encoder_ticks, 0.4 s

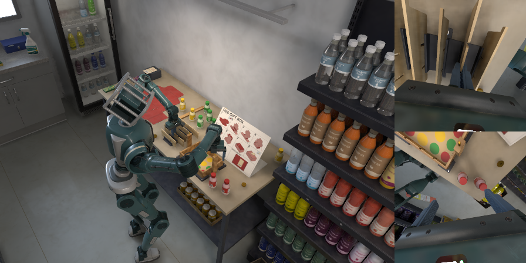R joints 131 50 -121 103 -65 88 -22, 440 -258 1106, 0 -1 -100, 92 -38 0, 110. L joints 105 57 -124 124 -95 68 -6, 361 238 903, 0 1 -100, -95 -32 0, 3. Torso joints 414. Base. Camera -105 -1332 2331, 29 70 -65, 93 -36 3
3539,2620,674,3221,1304,3045,1795,110,3245,2699,635,3461,963,2825,1984,3,414,0,0,2048

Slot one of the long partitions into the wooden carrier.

3539,2620,674,3221,1303,3045,1795,110,3309,2721,681,3482,1041,2897,1964,0,414,0,0,2048
